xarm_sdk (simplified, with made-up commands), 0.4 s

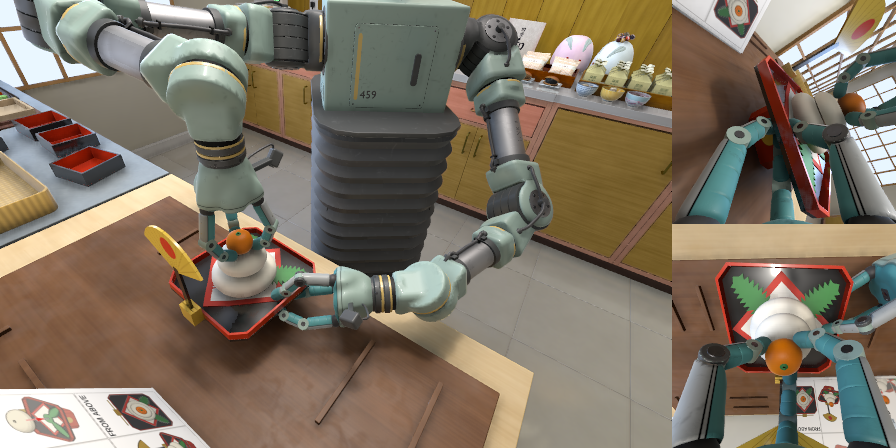R 426 -284 156, 1 0 -100, 95 32 1, 32, tips 0 -25 145, 25 6 144, -14 17 143. L 472 -224 76, -8 -99 -13, -2 -13 99, 1, tips 0 10 144, 8 -6 147, -2 -6 146. Base. Camera 816 -183 515, -77 10 -63, 8 100 5
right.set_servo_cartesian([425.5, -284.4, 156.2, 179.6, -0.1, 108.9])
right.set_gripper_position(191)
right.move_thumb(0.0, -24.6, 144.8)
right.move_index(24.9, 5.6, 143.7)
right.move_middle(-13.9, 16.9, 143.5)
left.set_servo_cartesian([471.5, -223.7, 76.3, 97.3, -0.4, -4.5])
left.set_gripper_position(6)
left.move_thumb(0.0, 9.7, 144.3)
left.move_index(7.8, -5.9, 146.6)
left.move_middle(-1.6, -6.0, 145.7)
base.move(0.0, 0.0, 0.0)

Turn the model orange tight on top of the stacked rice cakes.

right.set_servo_cartesian([424.4, -284.8, 134.8, 179.9, 0.3, 101.6])
right.set_gripper_position(104)
right.move_thumb(0.0, 8.3, 126.8)
right.move_index(-18.5, -10.3, 114.7)
right.move_middle(16.1, -9.3, 115.9)
left.set_servo_cartesian([471.2, -224.7, 75.6, 97.3, -0.4, -4.6])
left.set_gripper_position(231)
left.move_thumb(0.0, -16.5, 126.4)
left.move_index(-27.3, 16.1, 111.6)
left.move_middle(29.4, 17.1, 111.4)
base.move(0.0, 0.1, 0.0)
